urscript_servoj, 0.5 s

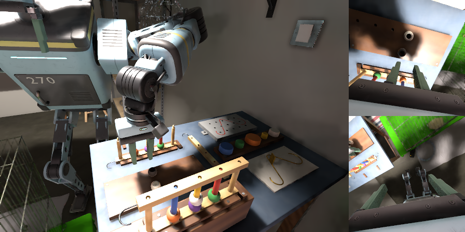R joints 144 1 -66 94 113 -112 101, 362 47 1080, 0 0 -100, 0 -100 0, 110. L joints -22 127 43 106 105 -68 58, 506 335 823, 0 0 -100, 28 -96 0, 34. Torso joints 303. Base. Camera 867 341 1153, -85 19 -48, 18 98 5
servoj([2.5075, 0.0253, -1.1434, 1.6369, 1.9761, -1.9543, 1.7674]) # right
rq_move(0) # right
servoj([-0.3896, 2.2146, 0.7578, 1.8517, 1.8333, -1.1822, 1.0119]) # left
rq_move(176) # left
set_torso([0.303])
set_base([0.000, 0.000, 0.0000])

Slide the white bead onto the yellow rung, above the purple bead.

servoj([-0.5016, 2.3145, 0.7965, 1.5292, 1.9289, -1.1956, 0.7901]) # left
set_base([0.000, 0.000, 0.0001])
